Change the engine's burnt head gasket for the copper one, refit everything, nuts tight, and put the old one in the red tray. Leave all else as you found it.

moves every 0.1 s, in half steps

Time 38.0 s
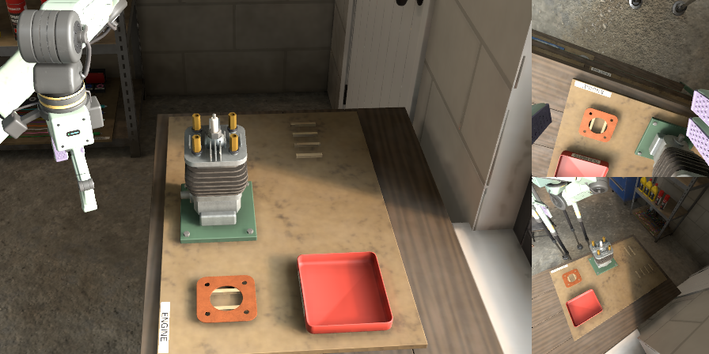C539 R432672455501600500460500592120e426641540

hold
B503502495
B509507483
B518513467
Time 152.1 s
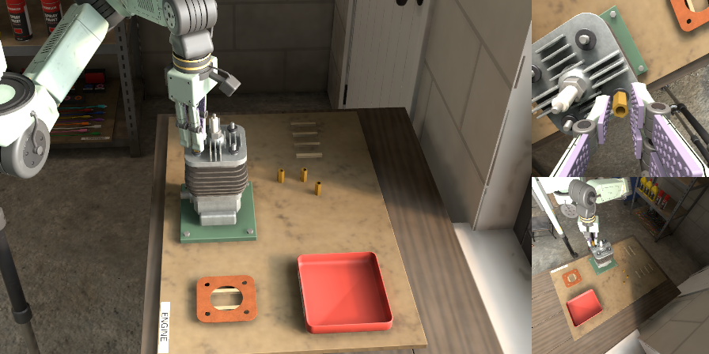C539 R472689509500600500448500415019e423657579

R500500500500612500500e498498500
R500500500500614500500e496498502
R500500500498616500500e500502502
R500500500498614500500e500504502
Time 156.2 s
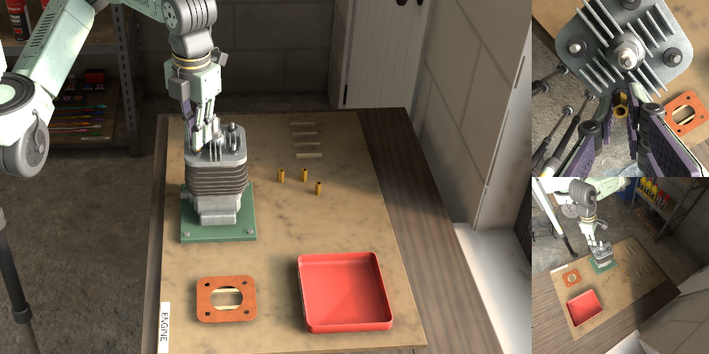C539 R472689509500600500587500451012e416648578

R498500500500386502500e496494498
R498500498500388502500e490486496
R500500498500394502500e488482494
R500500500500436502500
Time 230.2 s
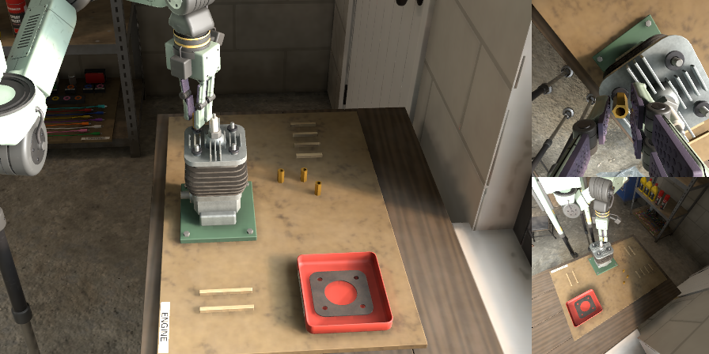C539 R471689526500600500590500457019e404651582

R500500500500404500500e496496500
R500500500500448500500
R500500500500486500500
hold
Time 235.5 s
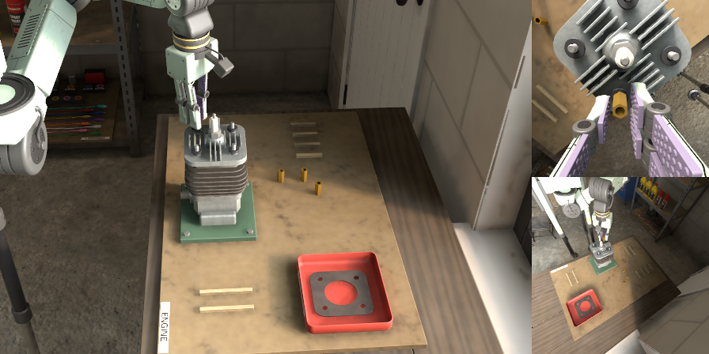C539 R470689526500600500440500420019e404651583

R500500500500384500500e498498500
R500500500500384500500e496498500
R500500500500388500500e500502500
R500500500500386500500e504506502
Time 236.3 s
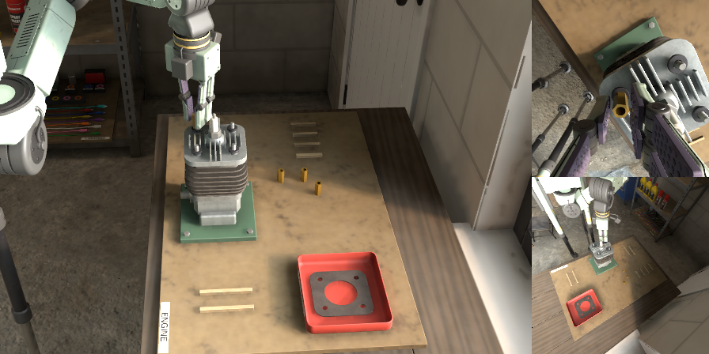C539 R470689526500600500593500464019e403651582

R500500500500434500500e508514504
hold
hold
R500500500500500500500
hold
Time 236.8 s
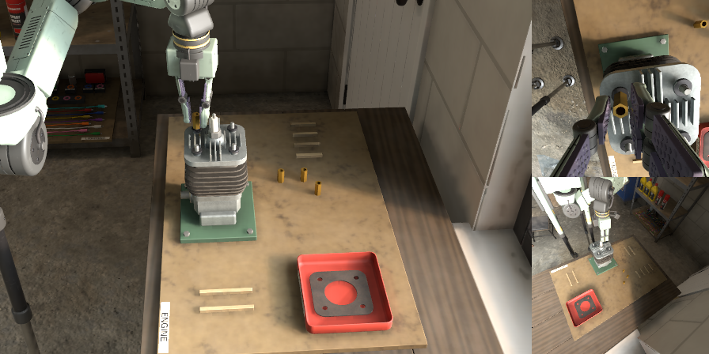C539 R470689526500600500600500492019e404652583

R500500500500500500481
R500500502500504500500
R500500502500514500500
R500500500500554500500
R500500500500594500500e522528508
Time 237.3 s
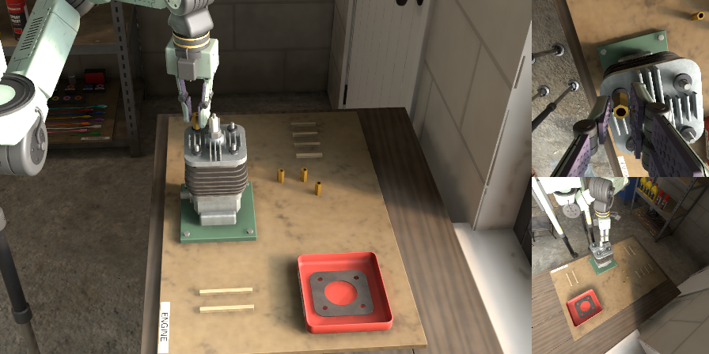C539 R470689526500600500596500474017e406655584

R500502500500610500500e508508502
R500500500500614500500e504502500
R500500500500616500500e504504500
R500500500500616498500e500500500
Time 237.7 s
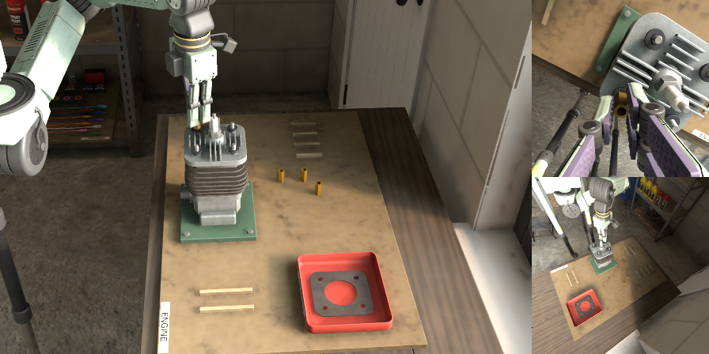C539 R470689526500600500544500410012e408657584

R500500498500616498500e496496500
R500500498500614500500e500498500
R500500498498616500500e500500500
R498500500498616500500e502508502
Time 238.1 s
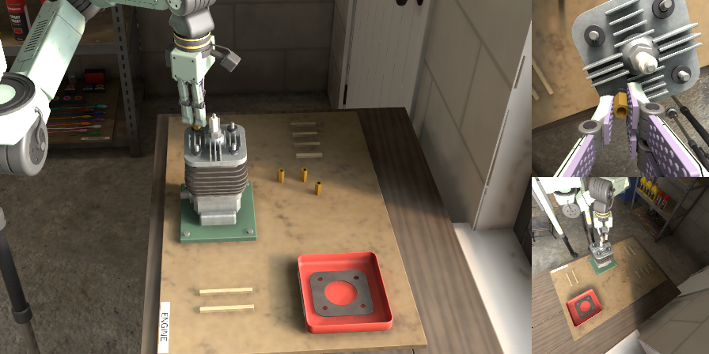C539 R471689526500600500459500409012e408657584

R498500500500612500500e502506502
R498500500500616500500e498498500
R498500500500616500500e496492498
R498500500500612500500e500502502
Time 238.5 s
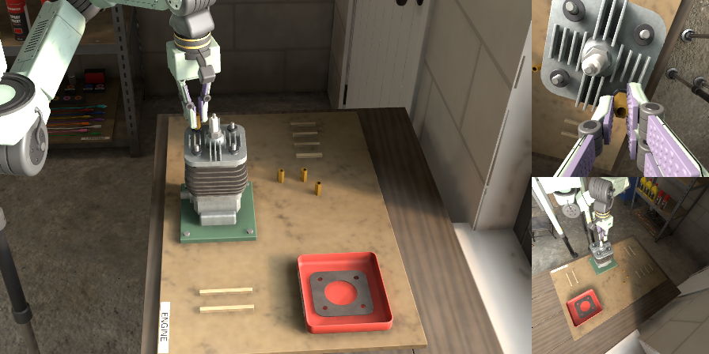C539 R471689526500600500404500473012e408657584

R498500500500612500500e500504502
R498500500500614500500e498500500
R498500500500616500500e494496500
R498500502498614500500e496500502
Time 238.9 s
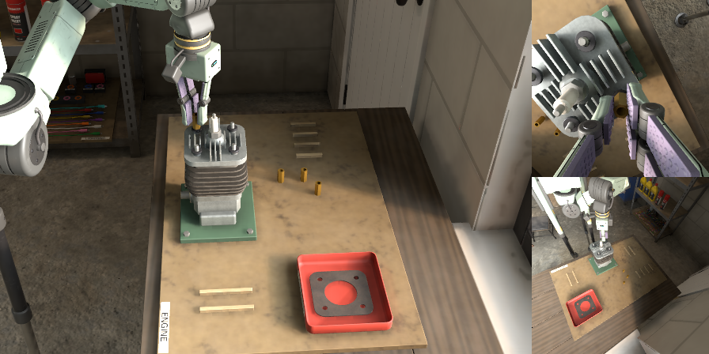C539 R471689526500600500416500555012e408657584

R498500502498616500500e498502502
R498500502500616500500e502506502
R498500502500614498500e502504500
R498500502500616498500e500504502
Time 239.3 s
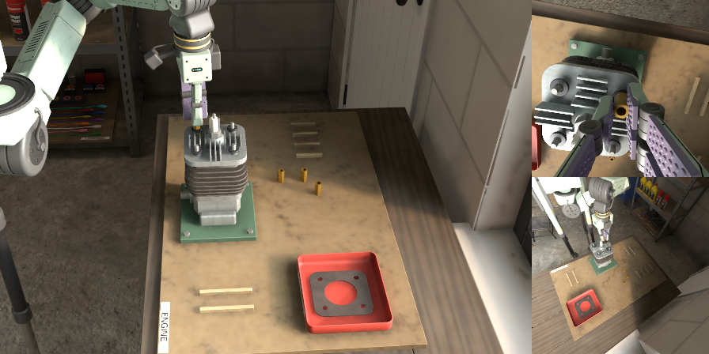C539 R471689526500600500478500598012e408658584

R500500502500614498500e510516504
R500502502500604500500
R500502502500566500500
hold
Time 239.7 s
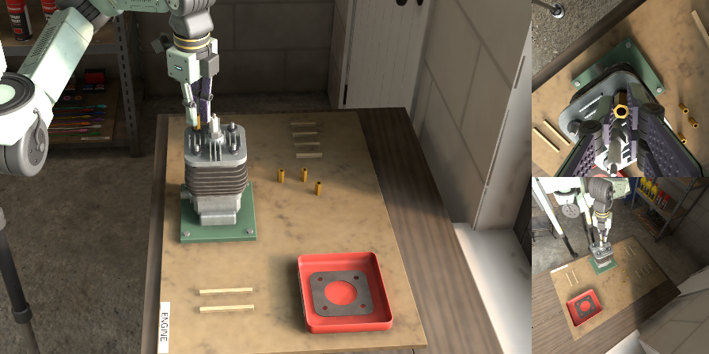C539 R470689526500600500557500582012e412663586

hold
hold
R500500502500496500510e492492500
R500500502500484500507
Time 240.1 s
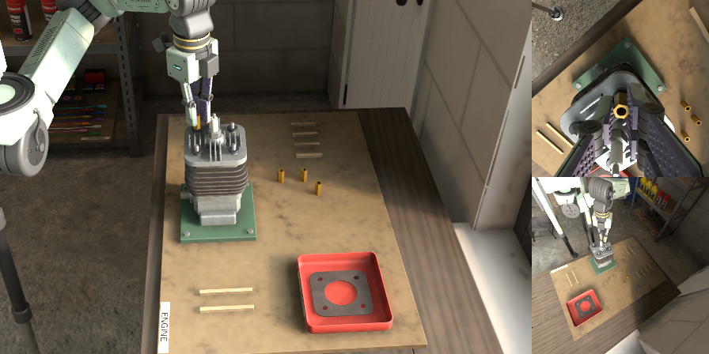C539 R470689526500600500557500582012e412663586

R500500502500446500500
R500500500500406500500e464448488
R500500500500390500500
R500500500500388500500e474460488
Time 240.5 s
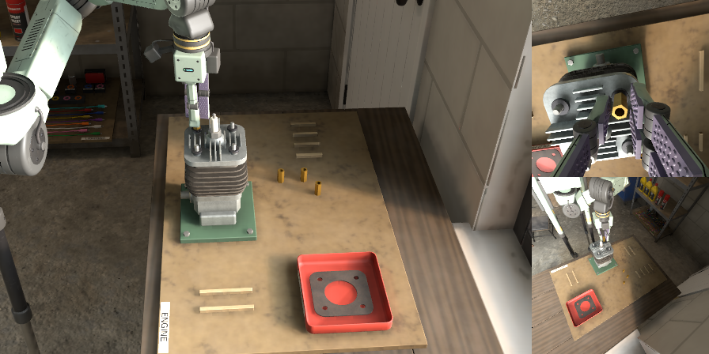C539 R470689526500600500500500600019e405654583

R500500500500388500500e488482494
R500500500500384502500e494490496
R500500500500386502500e500500500
R500500500500384500500e500502502
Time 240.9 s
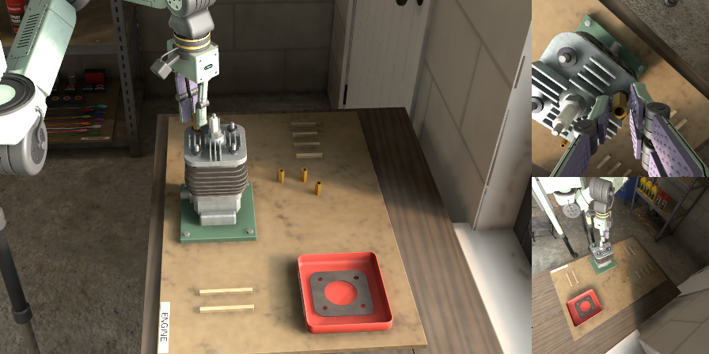C539 R470689526499600500424499565019e404651582

R500500500500388500500e498502502
R500498500500388500500e500502500
R500500500500386500500e502504500
R502500500500386500500e502502500
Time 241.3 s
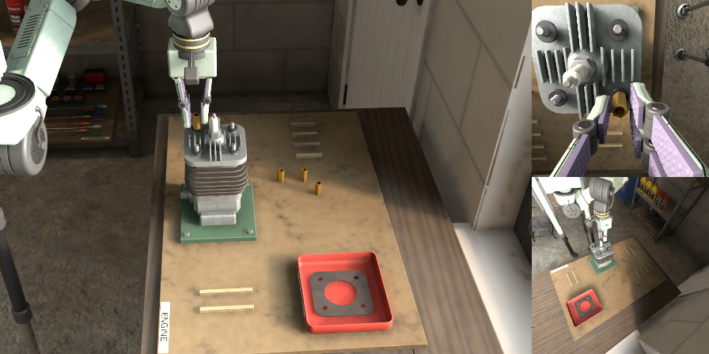C539 R470689526500600500400500496019e403651583

R500500500500386502500e500496498
R500500500500388502500e500496498
R500500500500386500500e502502500
R500500500500388500500e504506502
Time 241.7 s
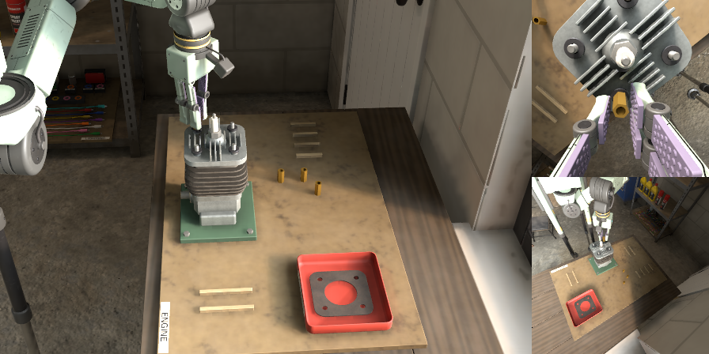C539 R471689526500600500448500414019e403651583

R500500500500388500500e504506502
R500500500500386502500e498496498
R500500500500384502500e498494496
R500500500502386500500e502500500
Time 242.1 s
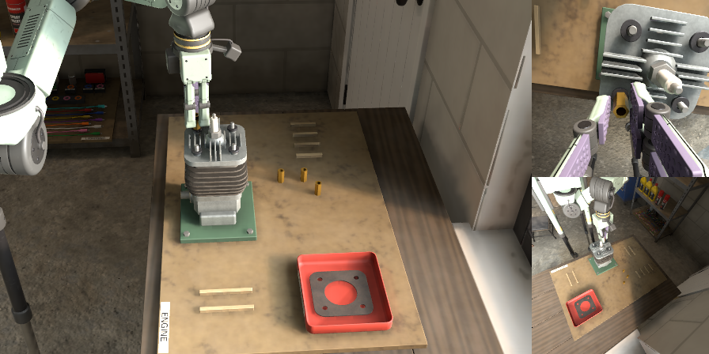C539 R470689526500600500532500405019e403651582

R500500500502388500500e504504502
R500500500500388500500e498496498
R500500500500386502500e496494498
R500500500500394502500e502502500
